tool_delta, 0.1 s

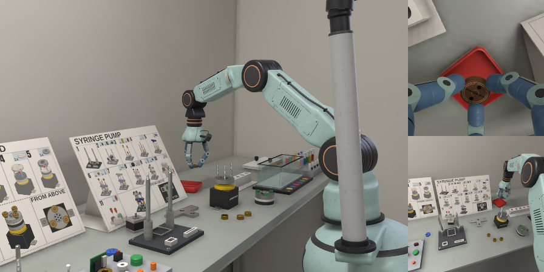R -35 327 1591, 0 100 0, -99 0 -12, 26, tips 0 -21 146, 17 10 146, -19 11 146. Base. Camera 1340, 0 13 99, 100 -1 0

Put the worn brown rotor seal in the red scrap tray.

R493504505499499497485t500509496i490494495m511494495 B500500500
